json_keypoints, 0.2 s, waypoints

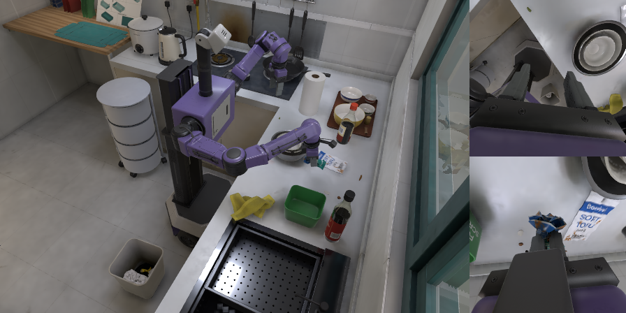R 616 -40 886, 22 14 -97, -26 96 9, 11. L 330 201 1051, 0 0 -100, 71 -70 1, 60. Base. Camera 688 -1099 1899, -29 65 -70, 91 42 2
{"right": {"points": [589.4, -57.4, 1001.9, 619.6, -55.0, 884.7, 611.6, -25.1, 887.4]}, "left": {"points": [329.0, 201.2, 1171.4, 357.8, 172.8, 1051.6, 301.3, 228.8, 1051.2]}, "base": [0.0, 0.0, 0.000]}

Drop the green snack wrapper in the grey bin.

{"right": {"points": [539.8, -111.8, 1015.0, 560.5, -85.7, 898.7, 548.2, -59.1, 906.4]}, "left": {"points": [328.5, 200.3, 1171.6, 357.3, 172.3, 1051.8, 301.1, 227.9, 1051.4]}, "base": [0.1, 0.0, 0.000]}
